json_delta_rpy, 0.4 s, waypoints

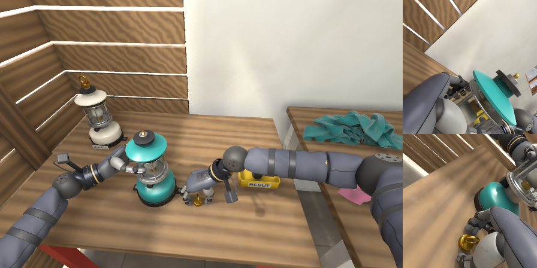R 473 -58 776, 0 0 -100, 19 98 0, 42, tips 15 18 124, 24 75 125, 6 75 125, -10 40 66, -21 39 59. L 549 88 929, -26 -97 0, -96 26 -6, 73, tips 15 -3 124, 21 -91 126, 4 -90 126, -13 -89 122, -28 -92 108. Base. Head -9 41. Camera 134 -14 1368, 75 -12 -66, -16 -99 0

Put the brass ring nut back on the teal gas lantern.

{"right": {"position": {"x": -0.3, "y": 0.1, "z": 0.1}, "grip": 0.34, "thumb": {"thumb_x": 0.0, "thumb_y": 5.0, "thumb_z": 0.0}, "index": {"index_x": 0.0, "index_y": -4.0, "index_z": 0.0}, "middle": {"middle_x": 0.0, "middle_y": -5.0, "middle_z": 0.0}, "ring": {"ring_x": 0.0, "ring_y": -0.1, "ring_z": 0.0}, "little": {"little_x": -0.2, "little_y": 0.6, "little_z": -0.5}}, "left": {"position": {"x": 0.2, "y": 0.0, "z": -1.2}, "rotation": {"roll": 0.0, "pitch": -0.1, "yaw": 0.0}, "grip": 0.64, "thumb": {"thumb_x": -0.6, "thumb_y": 0.6, "thumb_z": 0.0}, "index": {"index_x": 0.0, "index_y": -0.2, "index_z": 0.0}, "middle": {"middle_x": 0.0, "middle_y": -0.1, "middle_z": 0.1}, "ring": {"ring_x": 0.0, "ring_y": -1.0, "ring_z": 0.5}, "little": {"little_x": -0.1, "little_y": -0.9, "little_z": -0.5}}, "base": {"forward": -0.1, "left": 0.0, "turn_left": 0.0}, "head": {"pan": 0.2, "tilt": 0.0}}
